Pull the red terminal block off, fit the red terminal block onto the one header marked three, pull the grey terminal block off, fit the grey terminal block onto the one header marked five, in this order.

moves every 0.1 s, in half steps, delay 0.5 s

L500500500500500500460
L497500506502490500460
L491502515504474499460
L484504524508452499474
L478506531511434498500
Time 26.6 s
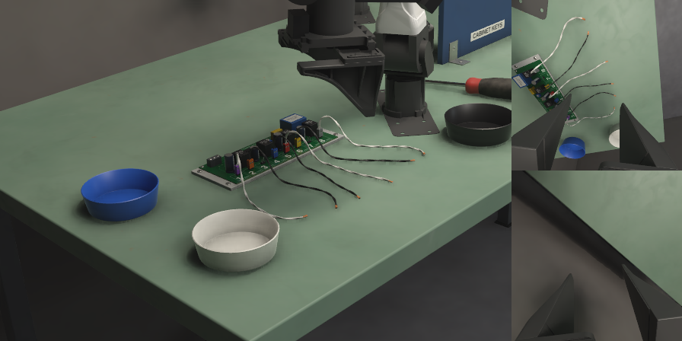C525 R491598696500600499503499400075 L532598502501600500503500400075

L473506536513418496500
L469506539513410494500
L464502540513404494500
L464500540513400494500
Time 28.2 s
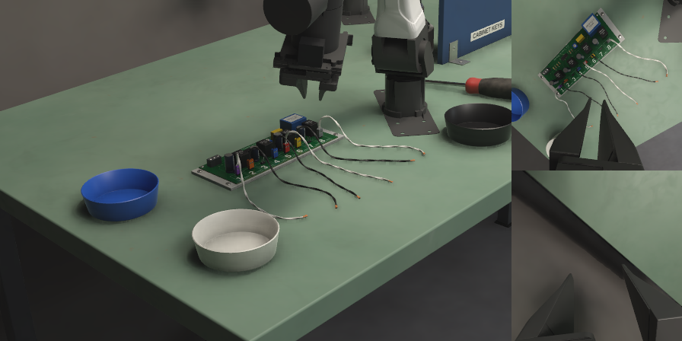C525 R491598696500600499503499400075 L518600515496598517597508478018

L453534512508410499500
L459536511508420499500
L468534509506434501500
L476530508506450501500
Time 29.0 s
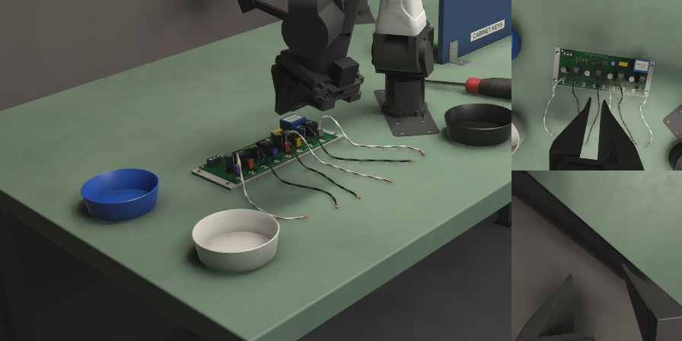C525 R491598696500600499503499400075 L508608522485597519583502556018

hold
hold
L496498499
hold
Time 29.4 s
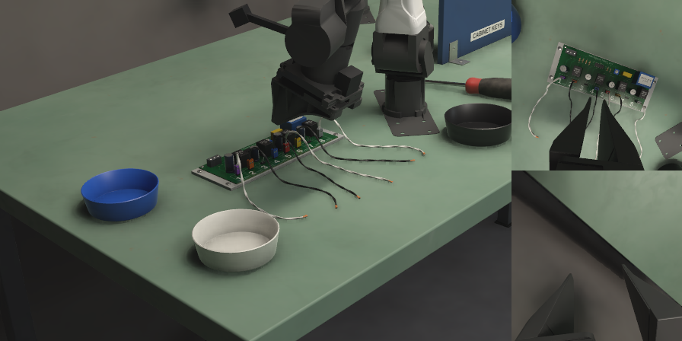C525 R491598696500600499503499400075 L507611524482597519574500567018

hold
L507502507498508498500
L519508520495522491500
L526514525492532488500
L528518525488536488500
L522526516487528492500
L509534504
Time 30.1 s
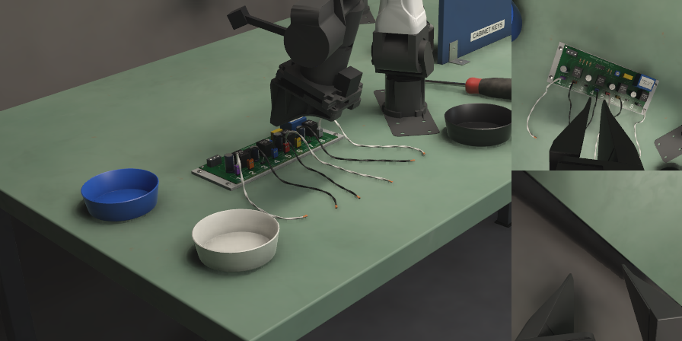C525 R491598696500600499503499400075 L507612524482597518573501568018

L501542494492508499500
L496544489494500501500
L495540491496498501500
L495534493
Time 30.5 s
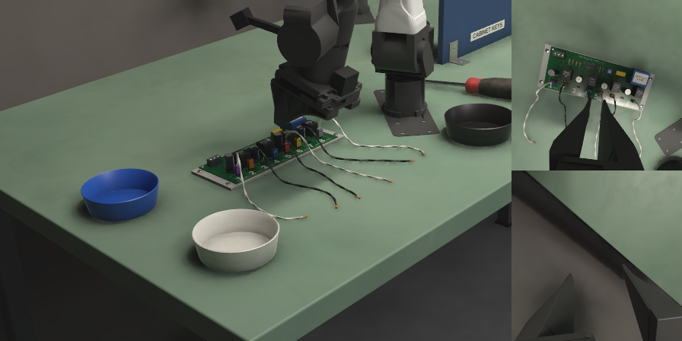C525 R491598696500600499503499400075 L509614528489598518582499557018

L495526495498498500500
L497522495
L498516498
L498512498
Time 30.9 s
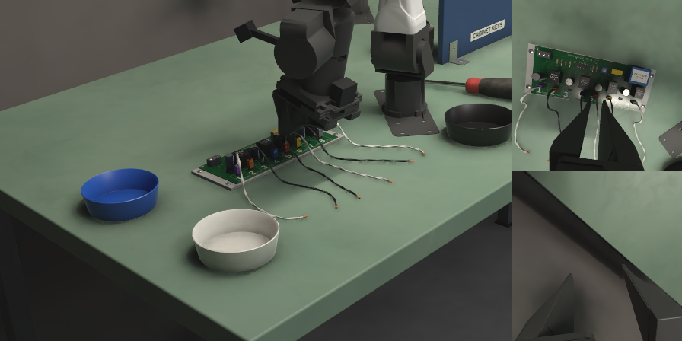C525 R491598696500600499503499400075 L510620529491598517584498555018

L500510498
L500508498
hold
hold
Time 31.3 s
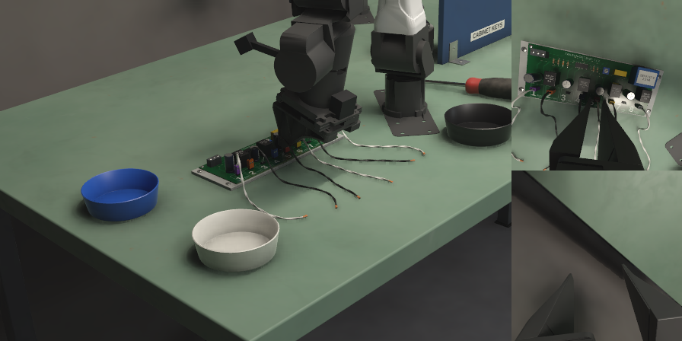C525 R491598696500600499503499400075 L510623529491598517583498555018

hold
L500502498500498498482
hold
hold
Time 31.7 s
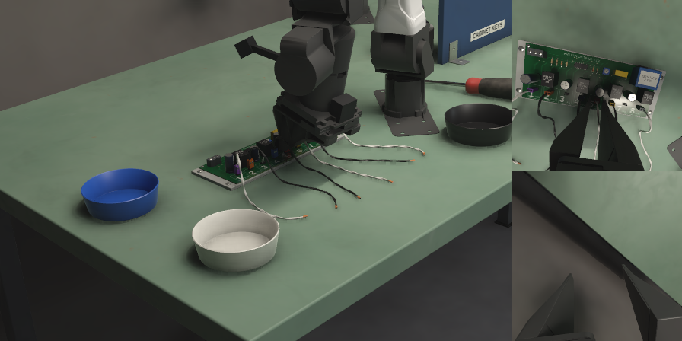C525 R491598696500600499503499400075 L510624529490598517583499555018

hold
hold
hold
L498492502502500500500
L497482504504500503500
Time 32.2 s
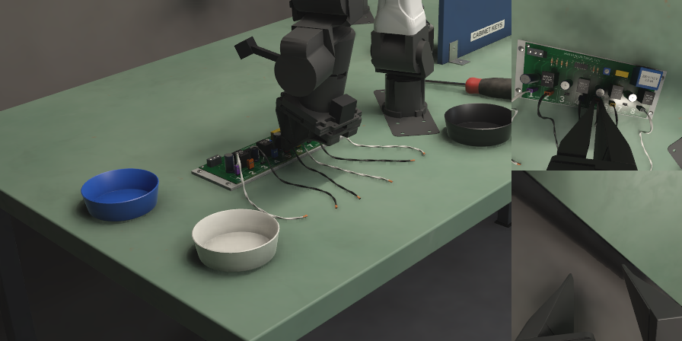C525 R491598696500600499503499400075 L510624529490598517583499555007

L497478506
L501476506504500501500
L501478504502500500500
L502482502
L502488502500500500500
L502492502
L502494502
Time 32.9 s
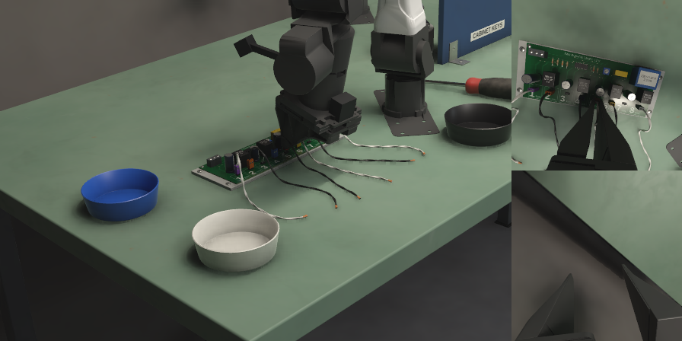C525 R491598696500600499503499400075 L510622529490598517583499555007

hold
L502494502
L501482504503500496500
L499468506505500497500
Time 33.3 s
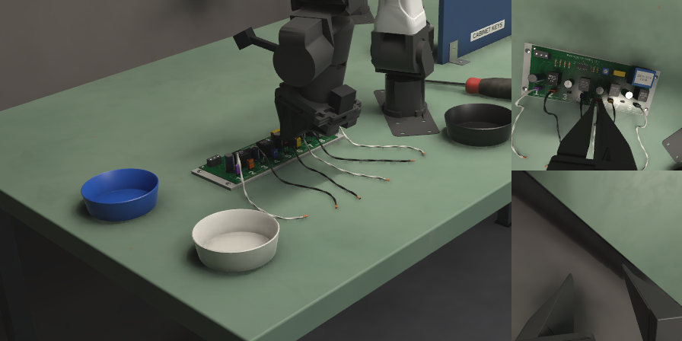C525 R491598696500600499503499400075 L510620529490598517583499555007

L491460496
L482462487505498497500
L470474472500498498500
L462488463498496502500
L458504460
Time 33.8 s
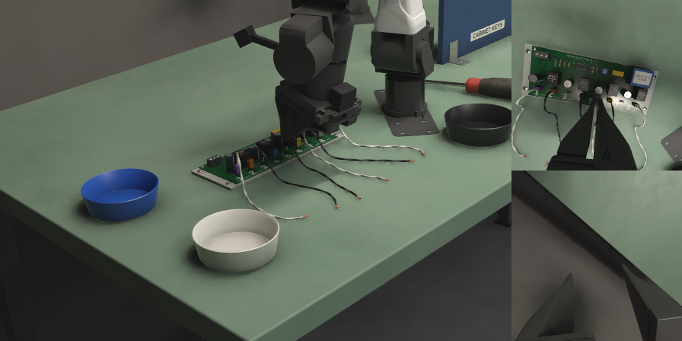C525 R491598696500600499503499400075 L510619529490598517583498555007

L462516463497498504500
L468524472
L479528482
L485528491500498502500
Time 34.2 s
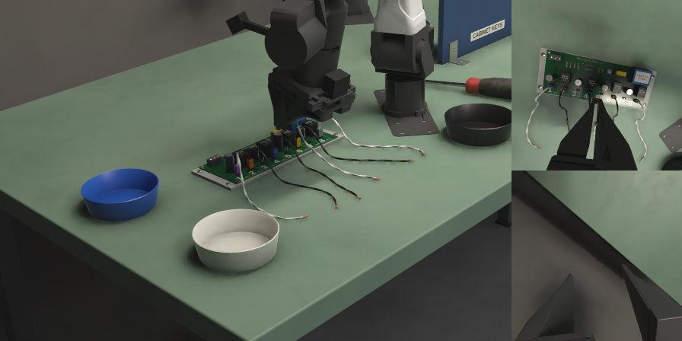C525 R491598696500600499503499400075 L506614526491598517584499555007

L491524496
L494520501
L496514501
L496510501502498500500
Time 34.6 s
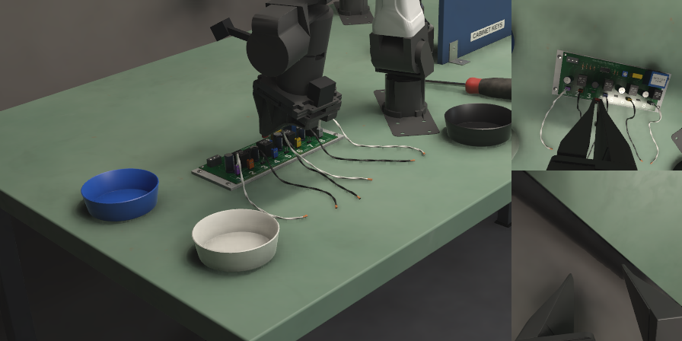C525 R491598696500600499503499400075 L502616521490598516583499555007

L496508501
hold
hold
L498502502
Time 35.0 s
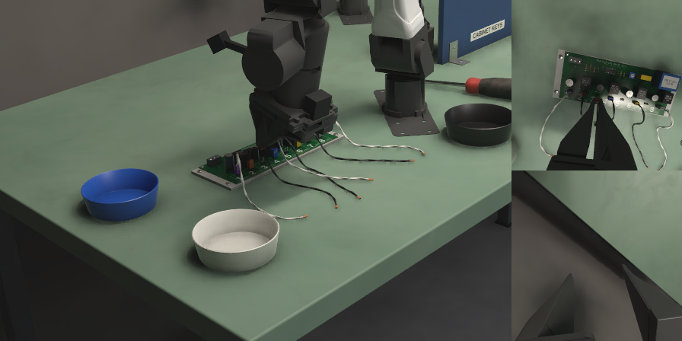C525 R491598696500600499503499400075 L501619521490598516583499555007

hold
L498502502500500502500
L498504500500502502500
L498504500498504502500
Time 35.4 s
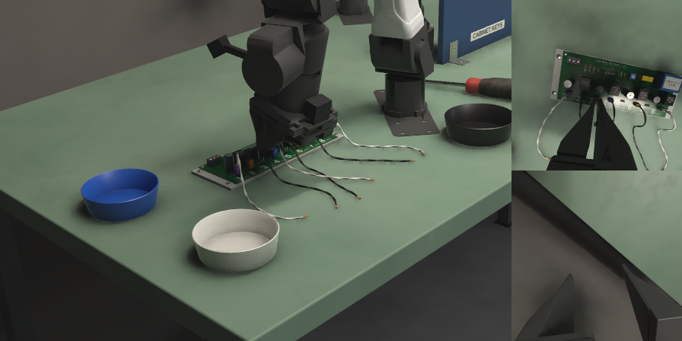C525 R491598696500600499503499400075 L501620521491598517583499556007

L498506500
L500506502
L500506502498504502500
hold
hold
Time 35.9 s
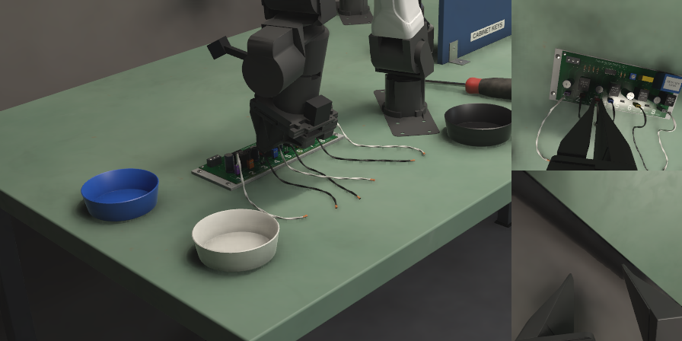C525 R491598696500600499503499400075 L501621521491598517583499555007

hold
hold
L499502496500498502500
L499502496500496500500
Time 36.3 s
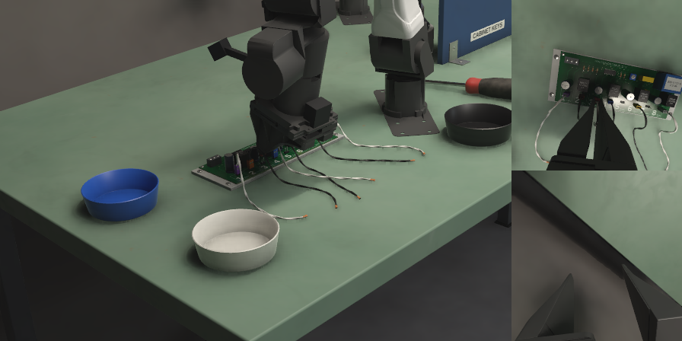C525 R491598696500600499503499400075 L501622521491598517584499555007

L499502496
L498502498500496500500
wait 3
L498504498
L498506498498500502500
L498508498
L498508498
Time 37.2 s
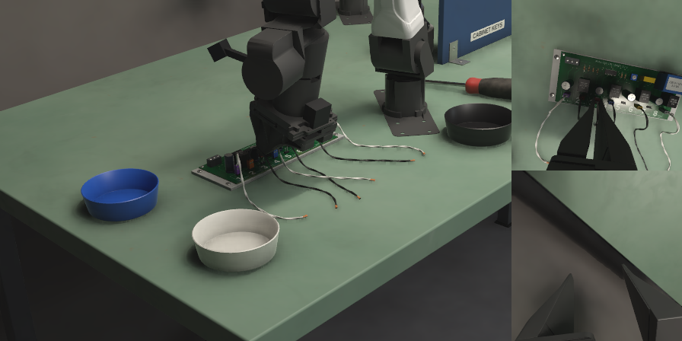C525 R491598696500600499503499400075 L501622521490598516583499556007

L498508498
L500510498500500500500
L505518497499502496500
L511524496497502491500
L515528495498502489500
L517526495496502489500
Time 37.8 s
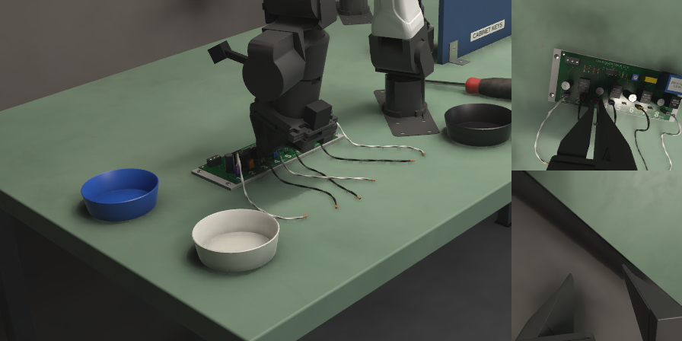C525 R491598696500600499503499400075 L501623521490598516583500556007

L517522495496502489500
L515518495
L507508495495502495500
L499498496496502499500
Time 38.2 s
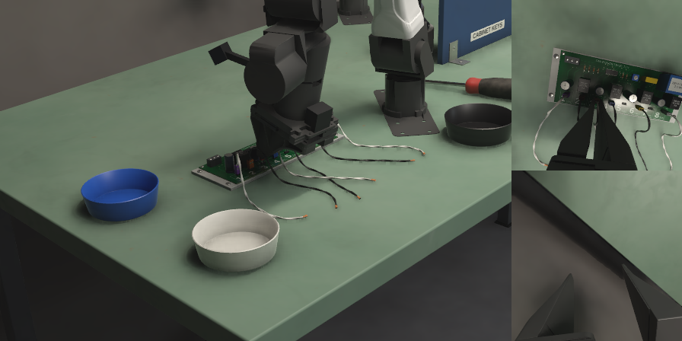C525 R491598696500600499503499400075 L501623521490598517583499556007

L496496497498502502500
hold
hold
L498500498498500500511
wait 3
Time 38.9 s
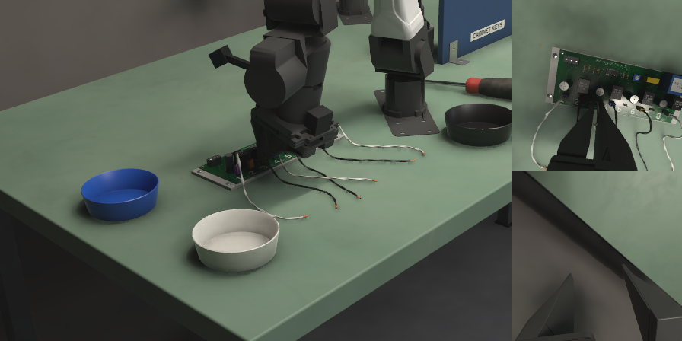C525 R491598696500600499503499400075 L501624521490598517583499556007

hold
L501500496
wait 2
L505486505500500498500
L512470512505500495500
L518452515505502495500
L523444518
L536448529503504494500
L548458539503506496500
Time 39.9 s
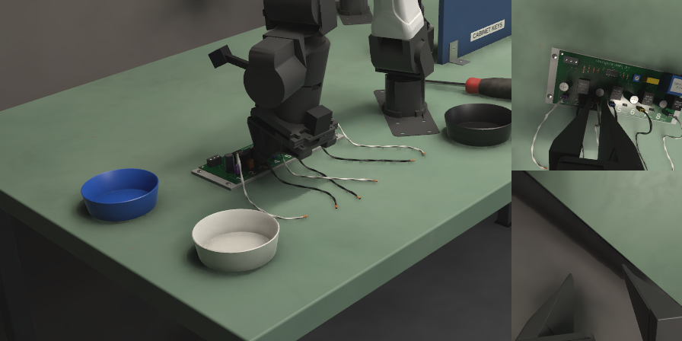C525 R491598696500600499503499400075 L501624521490598517583499556018

L564474554
L575488568503506496500
L582496576
L580502575
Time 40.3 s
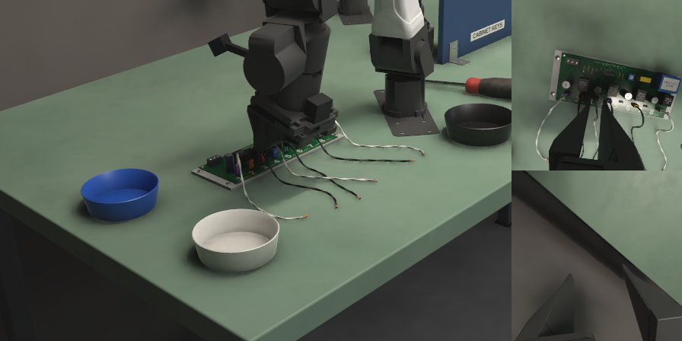C525 R491598696500600499503499400075 L502618522490598517583499556018

L570510561498504500500
L555518544496504501500
L538526527494502501500
L524528514
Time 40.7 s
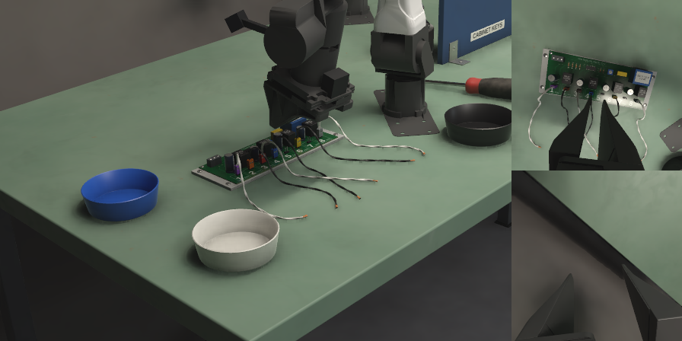C525 R491598696500600499503499400075 L510613529490598518583498555018

L511528504
L506526499496502501500
L503520496
L501516496498502500500
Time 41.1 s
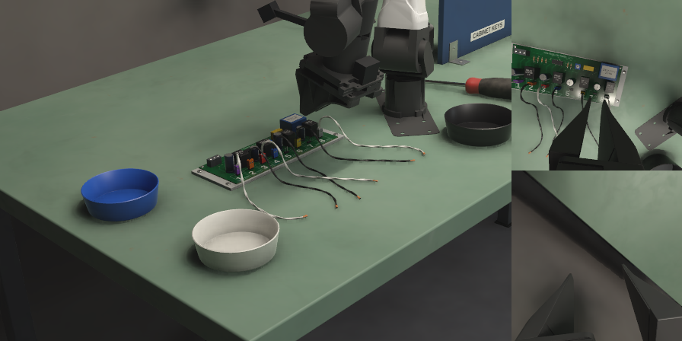C525 R491598696500600499503499400075 L520615539490598518583498555018

hold
L500508498
hold
L502504498
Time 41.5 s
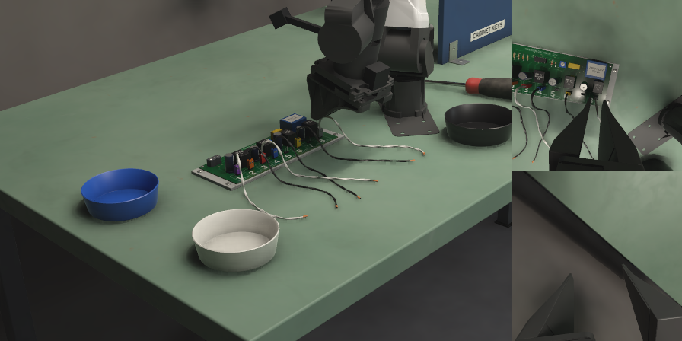C525 R491598696500600499503499400075 L523618541490598517583499555018

hold
hold
L499510494498498500500
L497516491
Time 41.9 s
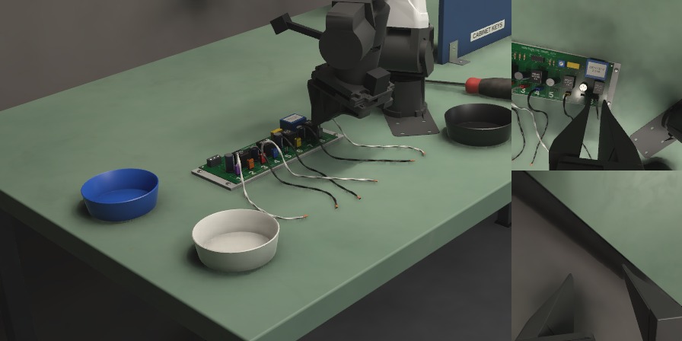C525 R491598696500600499503499400075 L523620541490598517584499555018

L495520491500496500500
L495520493
L497518495
L498514498
L498510498500498500500
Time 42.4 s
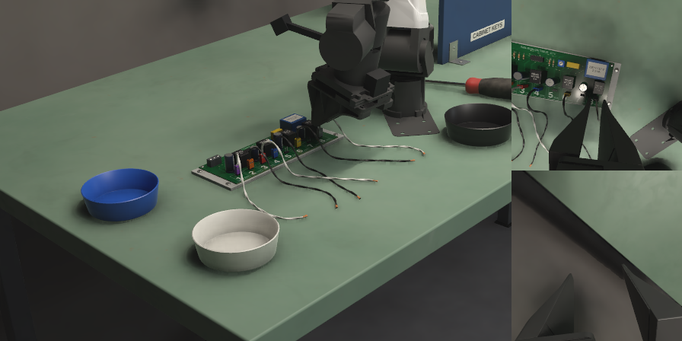C525 R491598696500600499503499400075 L523621541491598517584498555018

hold
L498504498
hold
hold
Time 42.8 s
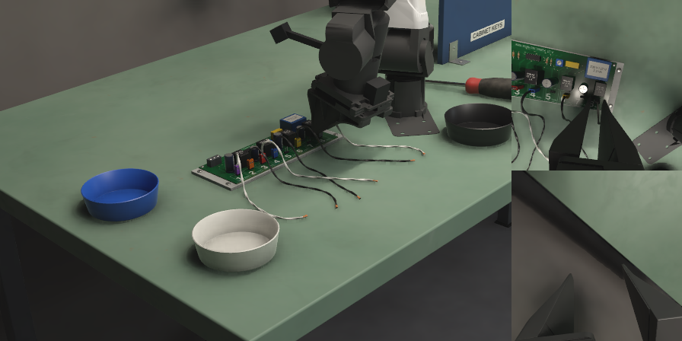C525 R491598696500600499503499400075 L523623541491598518583498556018

L498502498500498500482
hold
hold
hold
hold
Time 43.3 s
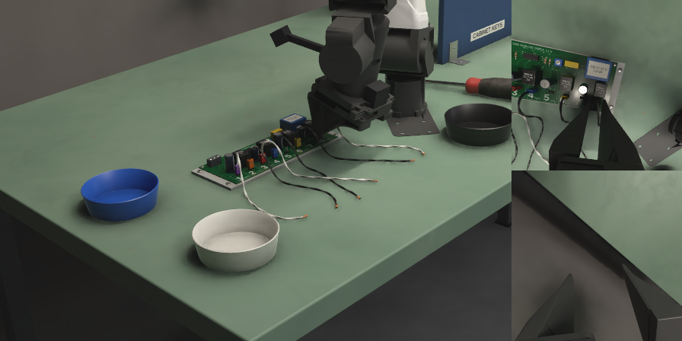C525 R491598696500600499503499400075 L522624541491598518583498556018

hold
L497494504502498502500
L497486508504500503500
L499480508
L501476508504500501500
L501476504
L504480503502500498500
L504486501
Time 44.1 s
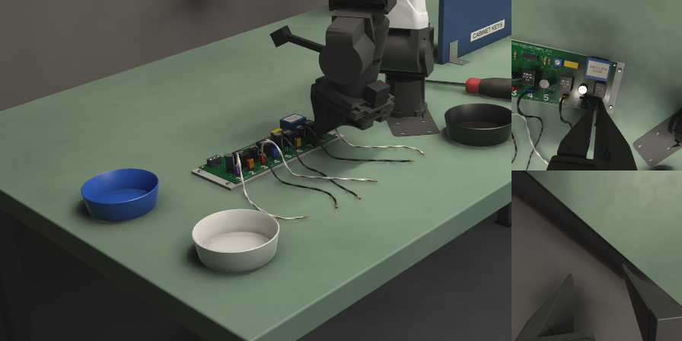C525 R491598696500600499503499400075 L523624541491598518583498556007

hold
L502494502
hold
L502496502
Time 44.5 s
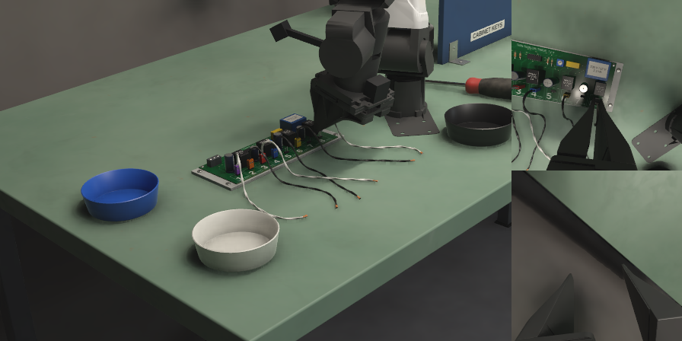C525 R491598696500600499503499400075 L522621541490598518583498556007

L500484502502500498500
L496470501503498496500
L482462489502498498500
L466464476502496500500
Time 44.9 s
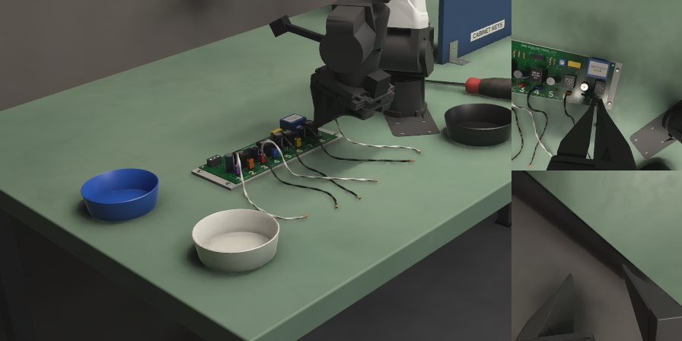C525 R491598696500600499503499400075 L523620541491598519583497556007

L450476459500496502500
L438490446497496504500
L435502444495498505500
L438512446
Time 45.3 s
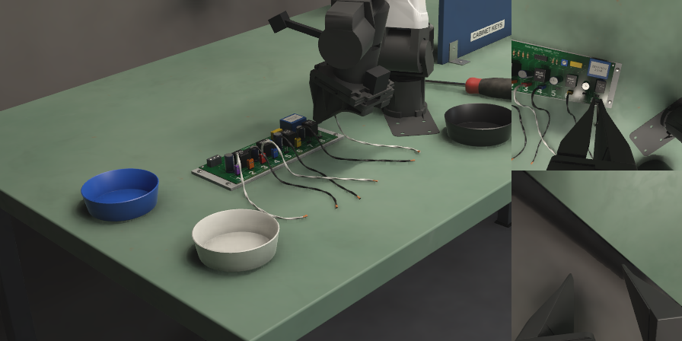C525 R491598696500600499503499400075 L521617540491598518583498555007

L454520461
L470526476498498502500
L484526489500498502500
L491524494
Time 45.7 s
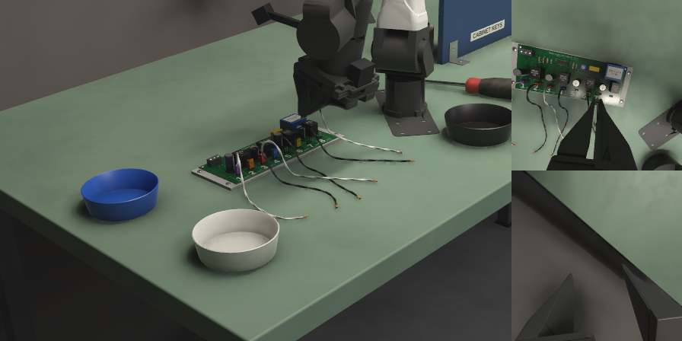C525 R491598696500600499503499400075 L514614533491598518583498555007

L496520499502498500500
L496514499
L496510499
L498506502
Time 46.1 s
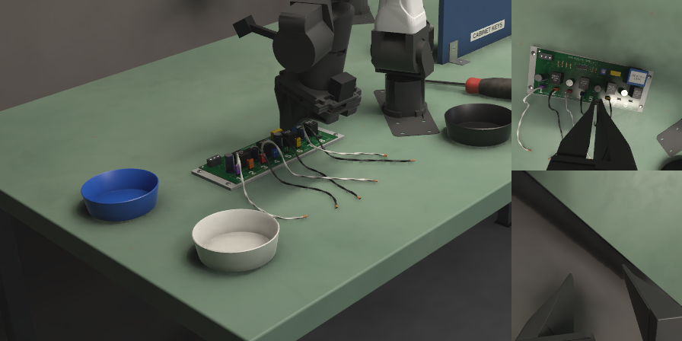C525 R491598696500600499503499400075 L509617529490598517584499555007

hold
hold
hold
hold
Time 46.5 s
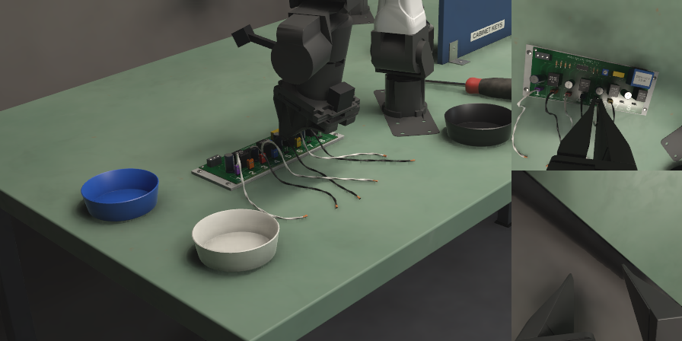C525 R491598696500600499503499400075 L509620529491598517583498555007

L499504496
L499506492498496502500
L501508494
L501510496
hold
L499506496500498500500
hold
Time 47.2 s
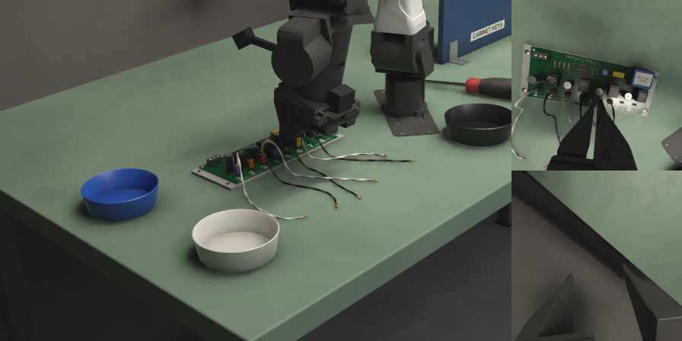C525 R491598696500600499503499400075 L509620529491598517583498555007

hold
hold
hold
L499502496
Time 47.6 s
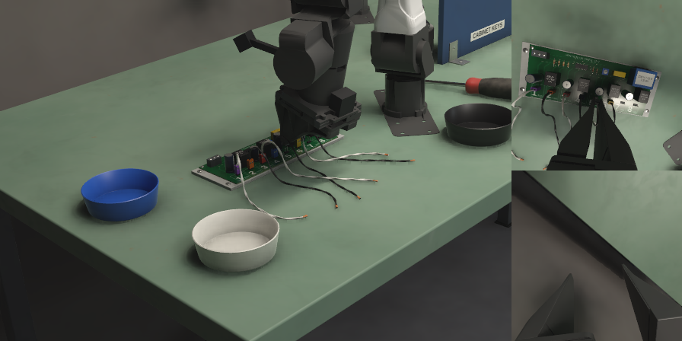C525 R491598696500600499503499400075 L510622529490598517583498556007

L499504496498500502500
L499506496
L496508497
L499510496
L499512496498500500500
L505518495497500495500
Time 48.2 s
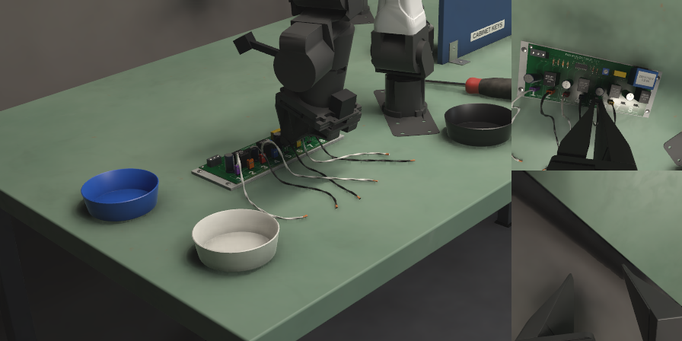C525 R491598696500600499503499400075 L510622529491598517583498556007

L511522496497500493500
L517524495496500489500
L519524493
hold
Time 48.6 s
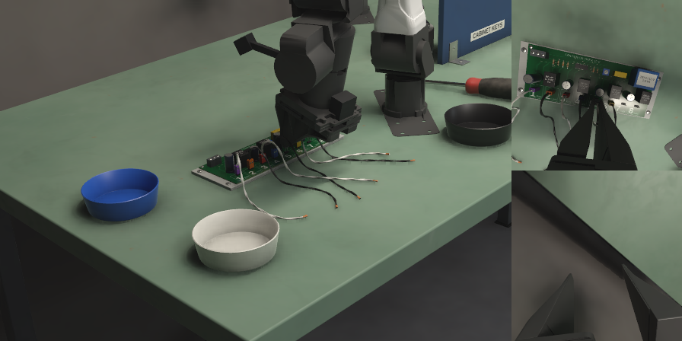C525 R491598696500600499503499400075 L510623529490598517583499556007

L516516493
L507508493495502493500
L499500494496502499500
L499498494
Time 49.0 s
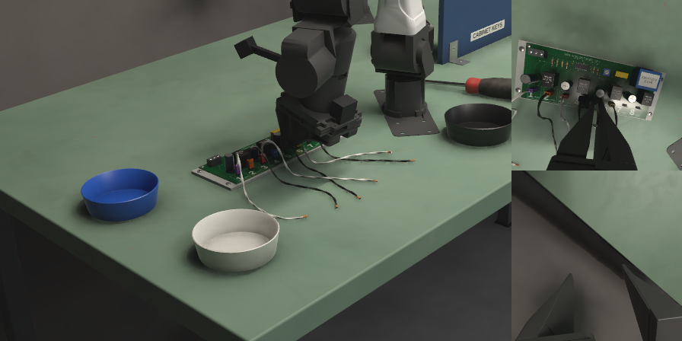C525 R491598696500600499503499400075 L510624529490598518583498556007

L499498496498500500500
hold
hold
L501500496498500500511
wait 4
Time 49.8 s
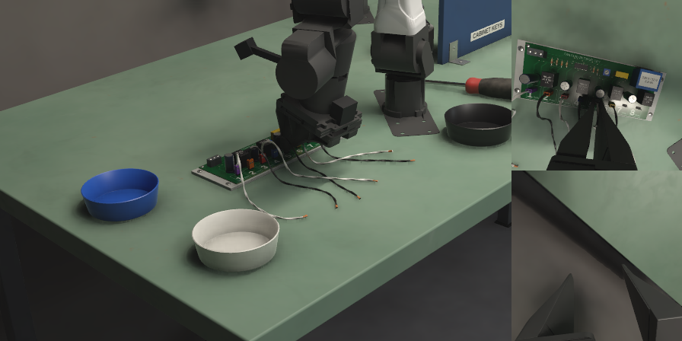C525 R491598696500600499503499400075 L510624529490598518583498556007

hold
L506490503501500496500
L510476510505500495500
L516456515507500493500
L517440519510500492500
L510422524509498494500
L503408527
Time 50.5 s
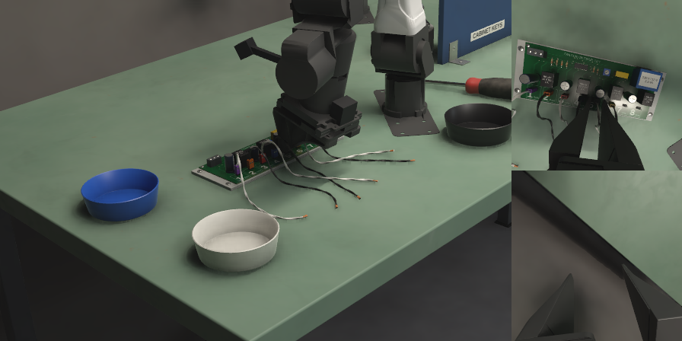C525 R491598696500600499503499400075 L510624529490598518583498556018

L495402528507496495500
L487406528507496497500
L486422524504498499500
L484442520502498500500
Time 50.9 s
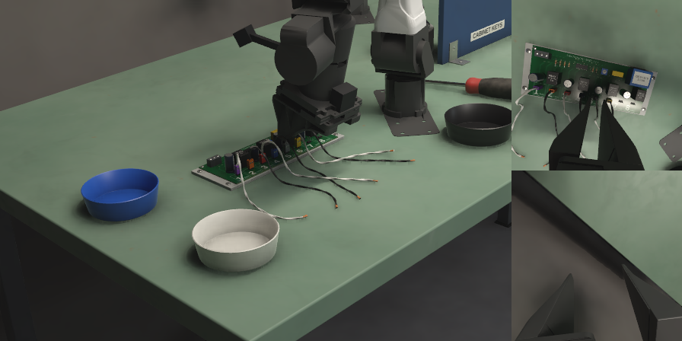C525 R491598696500600499503499400075 L510617529490598519582497556018

L491464515502498502500
L496480511
L499490508502498500500
hold
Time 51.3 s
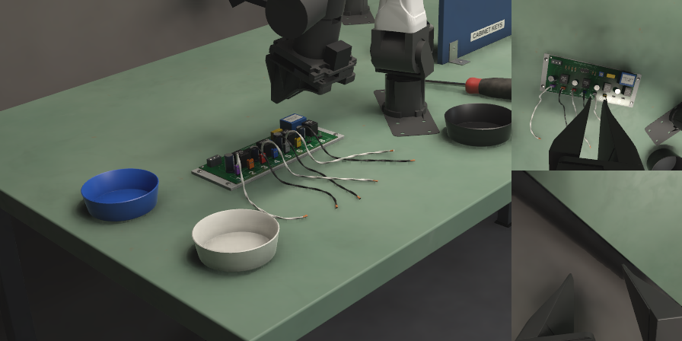C525 R491598696500600499503499400075 L507603531490598517583499556018

hold
hold
hold
hold
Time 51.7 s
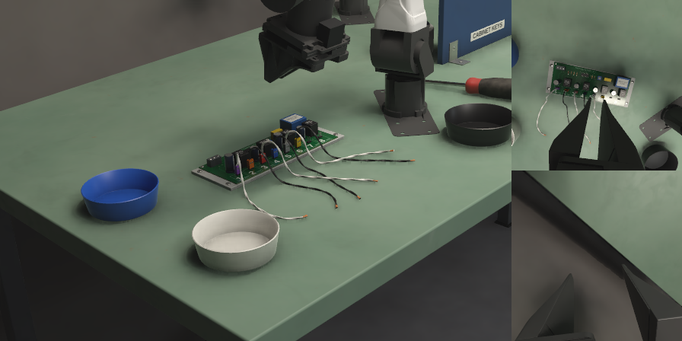C525 R491598696500600499503499400075 L506599532489598517583499556018

hold
hold
hold
hold
